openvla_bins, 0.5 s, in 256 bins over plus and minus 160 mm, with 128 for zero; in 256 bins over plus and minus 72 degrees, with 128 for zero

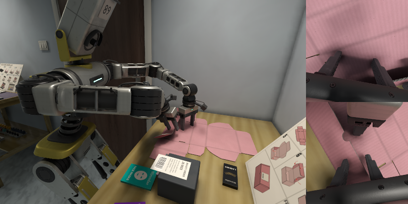R 102 132 784, 41 79 46, 77 -3 -64, 39. L 194 134 858, 2 94 33, -79 22 -58, 70. Base. Camera 436, -1 -94 -34

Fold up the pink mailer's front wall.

128 128 128 128 128 128 92 128 128 128 128 128 128 162 128 128 128
